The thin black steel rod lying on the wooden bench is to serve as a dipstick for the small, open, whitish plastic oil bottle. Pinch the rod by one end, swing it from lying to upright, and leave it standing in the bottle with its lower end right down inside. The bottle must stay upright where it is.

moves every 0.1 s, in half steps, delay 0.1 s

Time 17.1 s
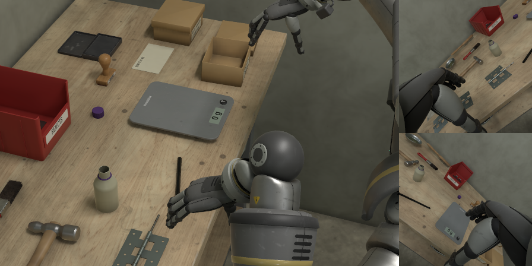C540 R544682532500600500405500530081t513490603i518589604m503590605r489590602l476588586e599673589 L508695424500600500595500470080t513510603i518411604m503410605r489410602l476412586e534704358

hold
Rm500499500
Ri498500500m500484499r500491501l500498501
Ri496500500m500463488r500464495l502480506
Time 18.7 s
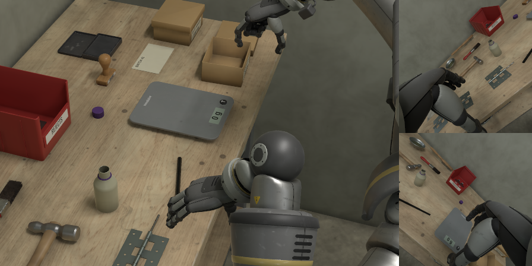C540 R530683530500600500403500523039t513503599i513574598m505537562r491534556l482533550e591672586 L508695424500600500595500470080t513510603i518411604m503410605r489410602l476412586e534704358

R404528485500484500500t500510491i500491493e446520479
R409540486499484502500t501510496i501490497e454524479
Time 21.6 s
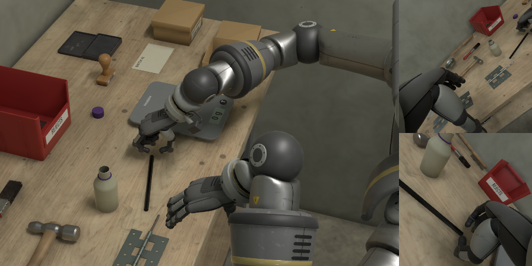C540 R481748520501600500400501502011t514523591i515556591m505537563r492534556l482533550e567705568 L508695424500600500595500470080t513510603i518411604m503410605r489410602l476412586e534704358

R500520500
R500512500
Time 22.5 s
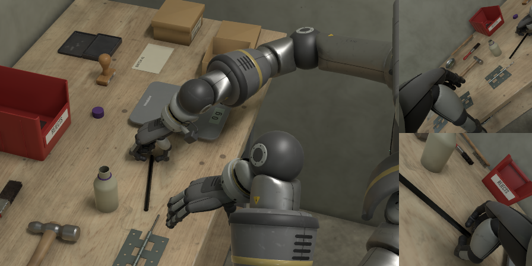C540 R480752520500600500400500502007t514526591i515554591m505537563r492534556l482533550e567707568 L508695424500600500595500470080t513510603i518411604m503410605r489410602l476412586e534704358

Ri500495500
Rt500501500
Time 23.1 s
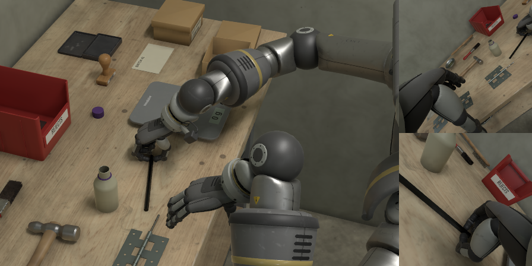C540 R480752520500600500400500502001t514529591i515547592m505537563r492534556l482533550e567707568 L508695424500600500595500470080t513510603i518411604m503410605r489410602l476412586e534704358

R502506501t501503498i501497498m500500497r500500498l501500498
hold
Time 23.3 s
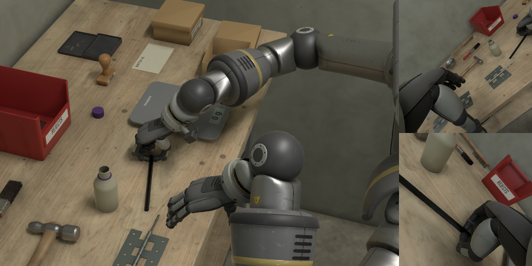C540 R480752520500600500400500502000t514529590i515548591m505537562r492534555l482533550e567707568 L508695424500600500595500470080t513510603i518411604m503410605r489410602l476412586e534704358

Rt501504499i501496499m500500497r500500497
R500502500m500500497l500500498
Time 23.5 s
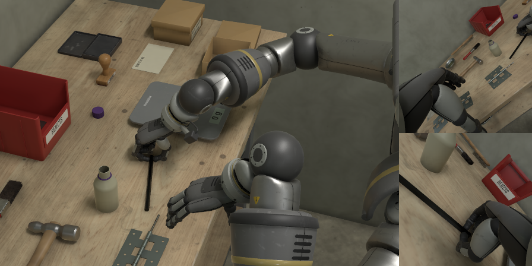C540 R480752520500600500400500502000t515529590i516547591m505537560r492534554l482533548e567707568 L508695424500600500595500470080t513510603i518411604m503410605r489410602l476412586e534704358

R500496500r500500498
R501488498m500500497r500500498l500500498
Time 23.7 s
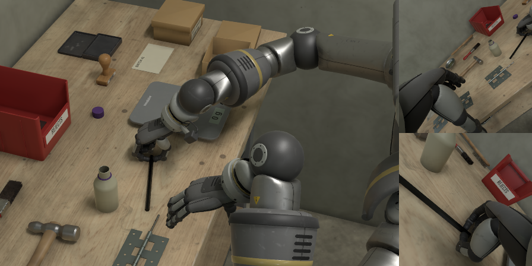C540 R480752520500600500400500502000t515530590i516547591m505537558r492534552l482533547e567707568 L508695424500600500595500470080t513510603i518411604m503410605r489410602l476412586e534704358

R500472497
R500456497t500504498i500495498m500500498r500500498l500501498
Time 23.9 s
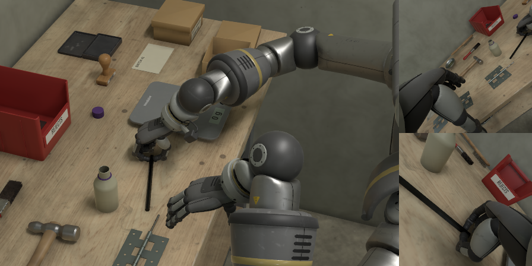C540 R480751520500600500400500502000t515530591i516547592m505537556r492534551l482533546e567706568 L508695424500600500595500470080t513510603i518411604m503410605r489410602l476412586e534704358

R500440493
R501430488
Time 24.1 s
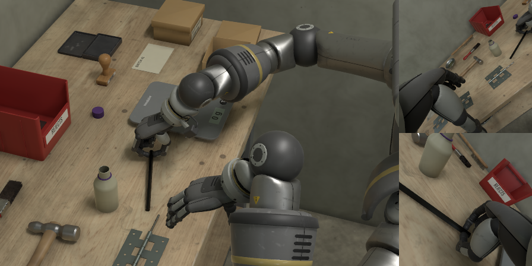C540 R480745520500600500400500502000t515530591i516547592m505537555r492534550l482534545e566703568 L508694424500600500595500470080t513510603i518411604m503410605r489410602l476412586e534704358

R498418482m500501499r500501499l500501499
R498414476
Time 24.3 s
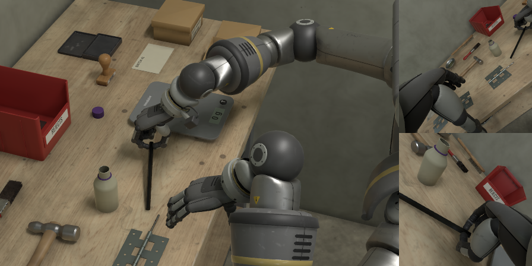C540 R480737518500600500400500502000t515529591i515547592m505537555r492534550l482534545e565699568 L508695424500600500595500470080t513510603i518411604m503410605r489410602l476412586e534704358

R497410470
R496410468
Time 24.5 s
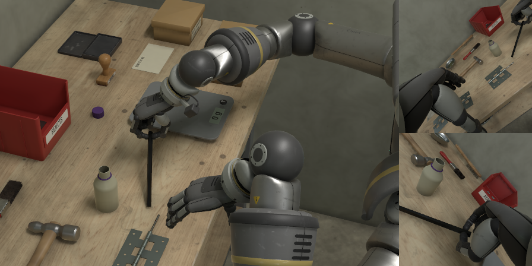C540 R480728515500600500400500502000t515529591i515547592m505538554r492534549l482535544e562694567 L508695424500600500595500470080t513510603i518411604m503410605r489410602l476412586e534704358

R496412465r500501499
R494414464
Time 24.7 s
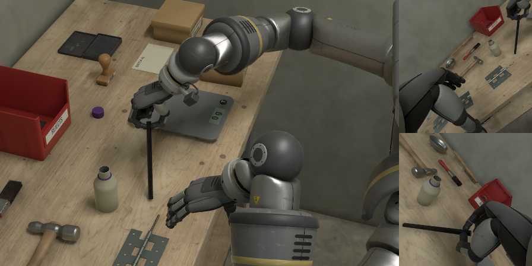C540 R480718512500600500400500502000t515529591i515547592m505538554r492535549l482535544e559690564 L508695424500600500595500470080t513510603i518411604m503410605r489410602l476412586e534704358

R492414460
R489416457
